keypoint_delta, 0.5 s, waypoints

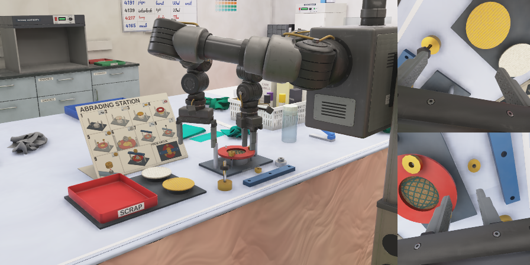R 183 488 1518, 0 100 0, 48 0 -88, 41. L -14 425 1361, 0 100 0, -93 0 37, 110. Base. Camera 596, 0 28 96, 100 2 0

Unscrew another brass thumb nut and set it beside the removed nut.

R441503523560500498438499502 L500500500 B500500500
